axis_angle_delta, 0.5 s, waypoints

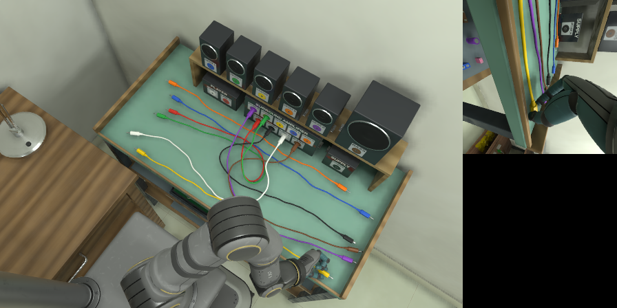R 329 -299 11, 6 -69 -72, 100 3 5, 3, tips 11 27 105, 13 49 106, 5 37 62. Base. Camera 111 -148 1062, 32 21 -92, 56 -83 0

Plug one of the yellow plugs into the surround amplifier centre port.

position: 0.0 0.0 0.1; rotation: 0.02 -0.07 1.00 0.5; gripper: 0.0; thumb: 0.2 0.8 -0.3; index: 0.2 -0.9 -0.3; middle: 0.0 0.0 -0.6
base: 0.0 0.0 0.0
